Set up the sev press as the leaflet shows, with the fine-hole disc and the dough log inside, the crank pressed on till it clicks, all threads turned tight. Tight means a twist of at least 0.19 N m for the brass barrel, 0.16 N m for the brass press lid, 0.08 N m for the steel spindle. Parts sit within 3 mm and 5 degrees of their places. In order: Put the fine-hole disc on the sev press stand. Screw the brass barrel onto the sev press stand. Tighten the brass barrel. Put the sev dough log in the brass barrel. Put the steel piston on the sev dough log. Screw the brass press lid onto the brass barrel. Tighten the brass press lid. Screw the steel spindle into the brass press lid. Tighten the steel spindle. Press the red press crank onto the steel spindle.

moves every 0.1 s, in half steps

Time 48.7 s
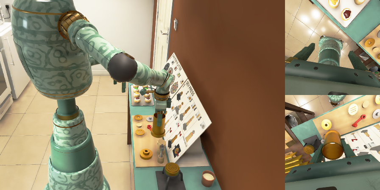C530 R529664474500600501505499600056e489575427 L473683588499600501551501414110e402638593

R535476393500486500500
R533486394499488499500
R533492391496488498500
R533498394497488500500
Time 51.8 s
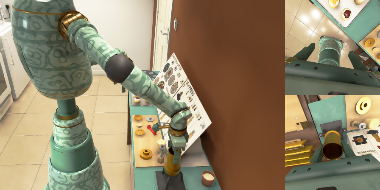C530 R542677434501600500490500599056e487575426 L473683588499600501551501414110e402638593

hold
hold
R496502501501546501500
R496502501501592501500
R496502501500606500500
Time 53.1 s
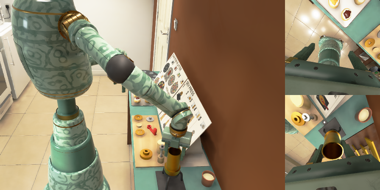C530 R542678434500600500591500458056e487576426 L473683588499600501551501414110e402638593

R494502500501608499500
R494502500500608500500
R493502501500608500500
R493502501500608500500
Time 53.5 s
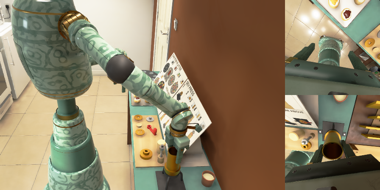C530 R543678434500600500531500405056e487576426 L473683588499600501551501414110e402638593

R493502501500608500500
R493502501500608500500
R493502501500608500500e504496502
R493502501500608500500
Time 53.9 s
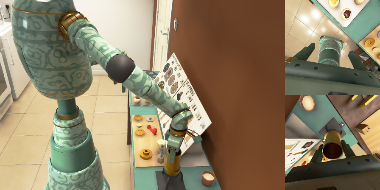C530 R543678434500600500451500413056e488576426 L473683588499600501551501414110e402638593

R493502501500608500500
R493502501500610500500
R494502503500610500500
R494502503500608500500
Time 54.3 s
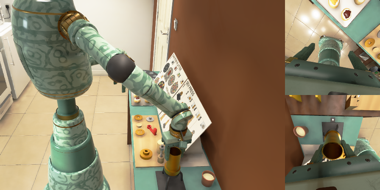C530 R542678433500600500402500478056e488576426 L473683588499600501551501414110e402638593

R494502503500608500500
R494502503500608500500
R494502503500604500500
R494502503500580500500
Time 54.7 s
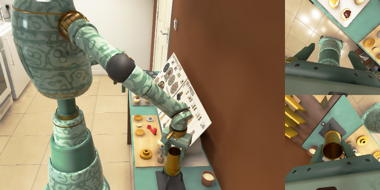C530 R542678433500600500415500553056e488575426 L473683588499600501551501414110e402638593

R496506504500552500510
R496506504500526500500
R497504503
hold
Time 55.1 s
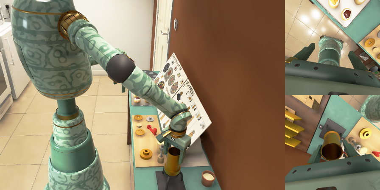C530 R542679434500600500426500567066e488576426 L473683588499600501551501414110e402638593

R499498499500492500500
R499498499500454500500
R499498501500414500500
R499500501500396500500
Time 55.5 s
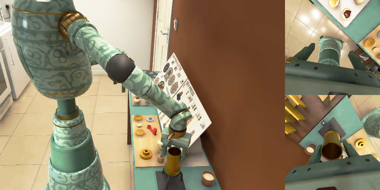C530 R542679434500600500404500529066e488576426 L473683588499600501551501414110e402638593

R500500500500392500500
R500500500500392500500
R500500500500392500500
R499500501500392500500
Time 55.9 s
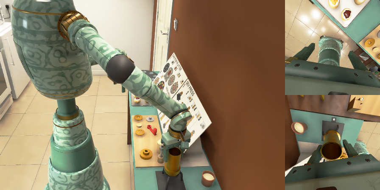C530 R542679434500600500414500448066e488576426 L473683588499600501551501414110e402638593

R499498501500392500500
R499498499500394500500
R499500499500394500500
R500500500500392500500
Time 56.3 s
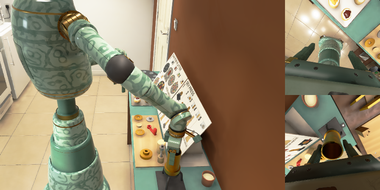C530 R542679434500600501480501402066e487576426 L473683588499600501551501414110e402638593

R500500500499392501500e503496503
R500498500499394501500
R500498500500394500500
R497500500500392500500
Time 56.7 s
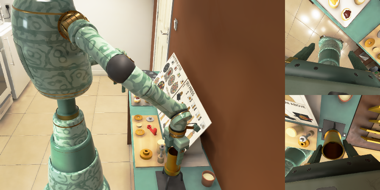C530 R542679434500600500559500419066e488576426 L473683588499600501551501414110e402638593

R500498500500392500500
R500498500500392500500
R499500501500392500500
R499500501500392500500
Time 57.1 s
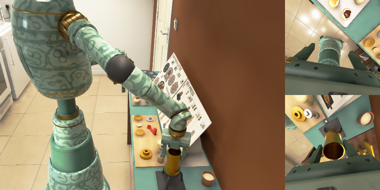C530 R542679434500600500598500479066e487576426 L473683588499600501551501414110e402638593

R500500500500398500500
R500498500500420500500
R500498500500450500500
R500500500500476500500
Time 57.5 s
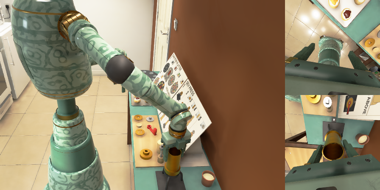C530 R542679434500600500592500540066e487576426 L473683588499600501551501414110e402638593

hold
hold
R500498500499500499481
hold
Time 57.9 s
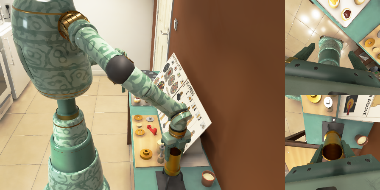C530 R542679434500600500591500541055e487577426 L473683588499600501551501414110e402638593

R496498498
hold
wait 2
R496498498500546500500
R496498498500592500500
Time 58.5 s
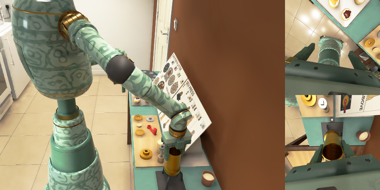C530 R542679434500600500598500518056e487577426 L473683588499600501551501414110e402638593

R496498498500606500500
R496498498500608500500
R493498498500610500500
R493498498500608500500
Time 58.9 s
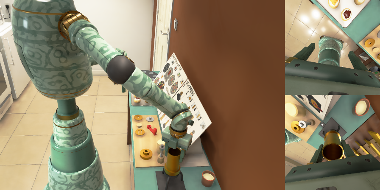C530 R543679434500600500580500440056e488577426 L473683588499600501551501414110e402638593

R493498498501608499500
R492498500501608499500
R492498500500608500500
R492498500500608500500
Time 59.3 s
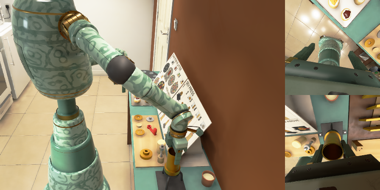C530 R543679434500600500511500401056e488577426 L473683588499600501551501414110e402638593

R490498501500608500500
R490498501500608500500
R491498502500608500500
R491498502500608500500
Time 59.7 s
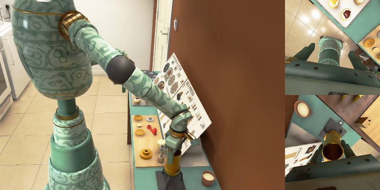C530 R543679433500600500434500425055e488577426 L473683588499600501551501414110e402638593

R491498502500608500500e503496500
R493498504500606500500e504492502
R493498504500596500500
R493498504500584500500
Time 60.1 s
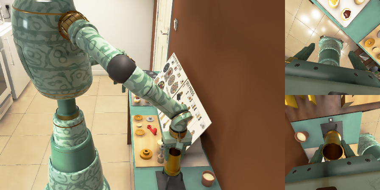C530 R542679433500600500400500490056e488576427 L473683588499600501551501414110e402638593

R494498503500568500500
R494498503500556500500
R494498503500544500500
R496498504500532500500
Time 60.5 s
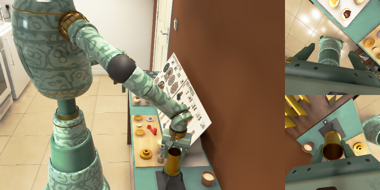C530 R542679433500600500404500528056e488576427 L473683588499600501551501414110e402638593

R496498504500518500500
hold
hold
hold
R497498503500504500511
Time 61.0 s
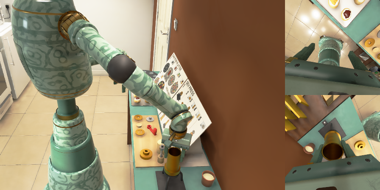C530 R542679433500600500405500532056e488576427 L473683588499600501551501414110e402638593

hold
hold
hold
R501498499
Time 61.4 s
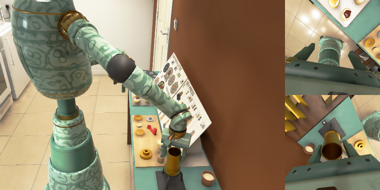C530 R542679434500600500406500533067e488576427 L473683588499600501551501414110e402638593

R500486500
R499470501
R497452500
R499440501500498500492
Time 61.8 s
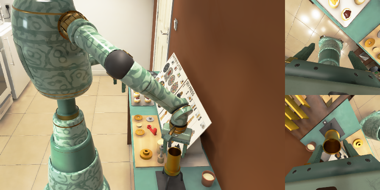C530 R542671434500600500406500533066e487572425 L473683588499600501551501414110e402638593

R498438513500490500500
R494446532501482501500
R489474562501472501500
R486508589500462500500
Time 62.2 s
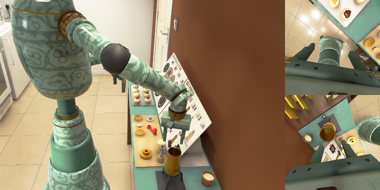C530 R540663444500600500401500516059e484566423 L473683588499600501551501414110e402638593

R484538601500452500500
R483554600500448500500
R483564597500448500500
R484570593501448501500
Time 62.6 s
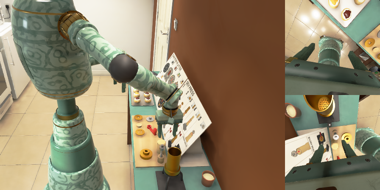C530 R537676465500600500403500477059e490576428 L473683588499600501551501414110e402638593

R486570580501456501500
R487566566500466500500e522552542
R491550543499476499500
R498530521500486497500
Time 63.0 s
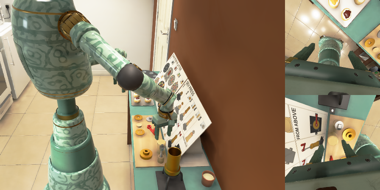C530 R535688477500600500410499455059e495588437 L473683588499600501551501414110e402638593

R497516506
hold
R499498499500500500500
R500498500
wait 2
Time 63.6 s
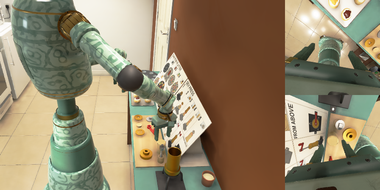C530 R535690478500600500412500453059e495590438 L473683588499600501551501414110e402638593

hold
R500508500
R497518500
R497530500
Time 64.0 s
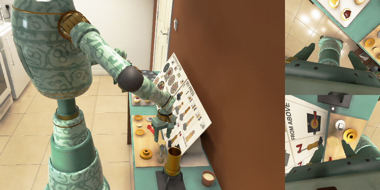C530 R534693478500600500412500453059e495591438 L473683588499600501551501414110e402638593

R500536500
R499530499
R500518500
R500508500
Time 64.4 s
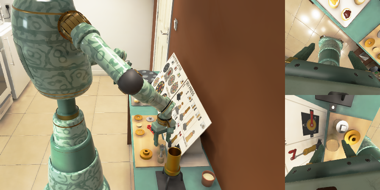C530 R535699478500600500412500453059e495595441 L473683588499600501551501414110e402638593

hold
hold
R499498501500500500477
hold
R500500500
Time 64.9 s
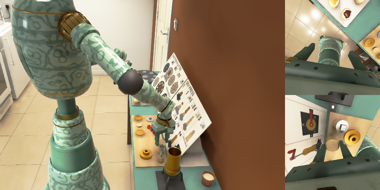C530 R534699478500600500412500453042e495595441 L473683588499600501551501414110e402638593

hold
hold
hold
hold
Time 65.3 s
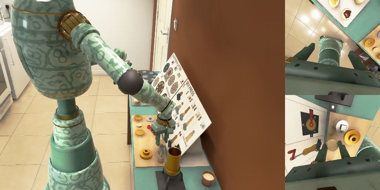C530 R534699478500600500412500453037e495595441 L473683588499600501551501414110e402638593

R500486500
R500468500500498500500
R500440500500492500500
R500416500500484500500
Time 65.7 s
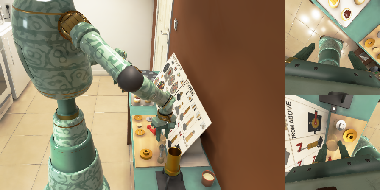C530 R534689478500600500414500450037e495591438 L473683588499600501551501414110e402638593

R500398494500472500500
R502390485501464501500
R506396459501460501500
R513406437500456500500
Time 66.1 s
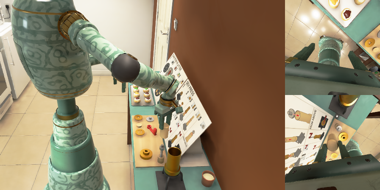C530 R536667472500600500431500428037e491577429 L473683588499600501551501414110e402638593

R515418419499454501500
R516430407499454501500
R516442399501456501500
R518450395501458501500
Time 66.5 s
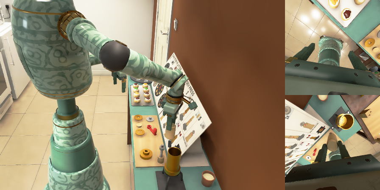C530 R539652451500600501460501409037e484564422 L473683588499600501551501414110e402638593

R517464400500464500500
R514480411499472499500
R510496440497482500500
R506508468499490501500
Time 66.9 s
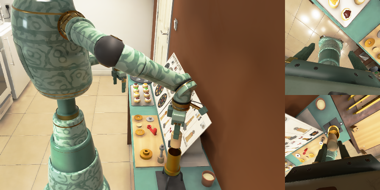C530 R542649435500600500477500403037e480559420 L473683588499600501551501414110e402638593

R502508487
hold
R497498500499500499500
hold
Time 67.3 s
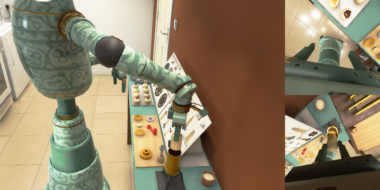C530 R542650434500600500478500402037e481560420 L473683588499600501551501414110e402638593

hold
hold
hold
R499506501
R499516501
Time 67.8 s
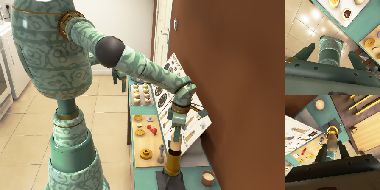C530 R542651434500600500478500402037e481560420 L473683588499600501551501414110e402638593

R500528500501500501500
R500540500
R499546501
R497546500
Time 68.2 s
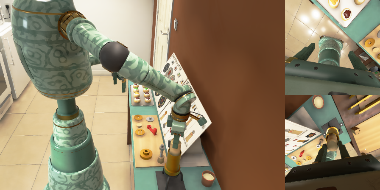C530 R542661434499600501478501402037e483564422 L473683588499600501551501414110e402638593

R499542501
R499536501
R499526499
R500516500
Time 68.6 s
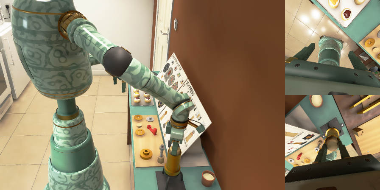C530 R542668434499600501478501402037e486569424 L473683588499600501551501414110e402638593

R500506500
hold
hold
R499498501499500501508
hold
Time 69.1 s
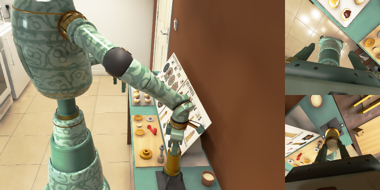C530 R542669434499600500478500402045e486570424 L473683588499600501551501414110e402638593

hold
hold
hold
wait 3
R499488501
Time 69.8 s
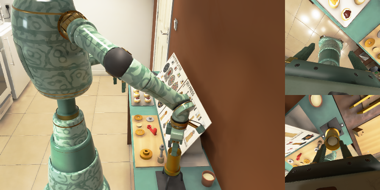C530 R542668434498600500478500402045e486570424 L473683588499600501551501414110e402638593

R498478507501498499488
R494478532501496499500
R490486560500494500500
R486498589500490500500
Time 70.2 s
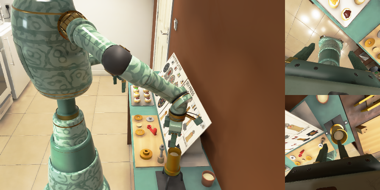C530 R540665443499600500482500402033e485567423 L473683588499600501551501414110e402638593

R482508605500488500500
R481516610500486500500
R482522611500484500500
R482526608500484500500e530542533
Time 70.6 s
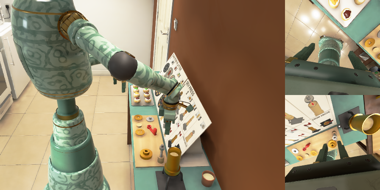C530 R536669468499600500493500400033e489574427 L473683588499600501551501414110e402638593

R481528610500484500500e532542538
R482528608501482499500e532546544
R482530608501482499500e533548551
R482532608500482500500
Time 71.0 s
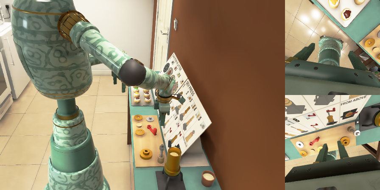C530 R533676492500600500506500400033e497584437 L473683588499600501551501414110e402638593

R481534607500482500500
R481534607500484500500
R481536607500484500500
R481538604501484499500
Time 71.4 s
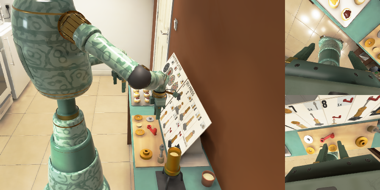C530 R529684515499600500519500402033e503596453 L473683588499600501551501414110e402638593

R481540604501484499500
R482542603500484500500
R483546600500486500500
R484548590501488499500
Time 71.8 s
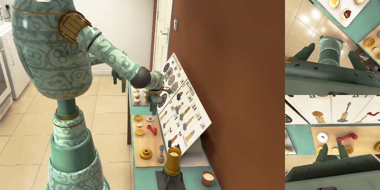C530 R525694538499600500530500405033e504607474 L473683588499600501551501414110e402638593

R487546572501490499500
R492538545501494499500
R496528522501496499500
R498514507
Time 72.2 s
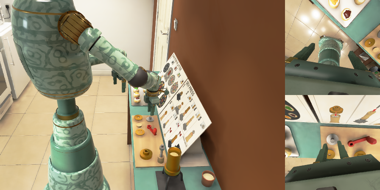C530 R523702547499600500534500406033e501612487 L473683588499600501551501414110e402638593

hold
hold
hold
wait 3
R500508500
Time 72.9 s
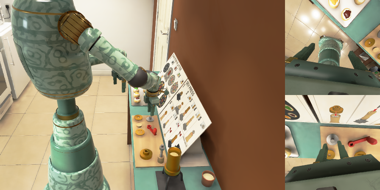C530 R523702547500600500534501406033e501612487 L473683588499600501551501414110e402638593

R499518499
R499530499
R500536500
R500528500
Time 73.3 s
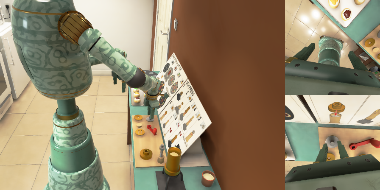C530 R523708547499600500534501406033e499615490 L473683588499600501551501414110e402638593

R500516500
R500508500
hold
hold
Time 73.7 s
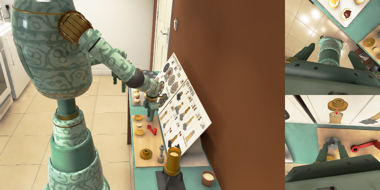C530 R523710547499600500534501406033e498616491 L473683588499600501551501414110e402638593

R500498500499500499476
hold
hold
hold
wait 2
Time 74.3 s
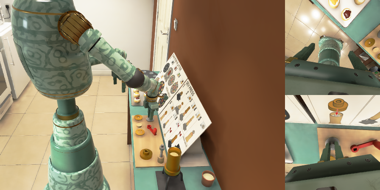C530 R523710547500600500535500406015e498616491 L473683588499600501551501414110e402638593

R499486499
R500472497
R502464487500498500500
R504462469500494500500
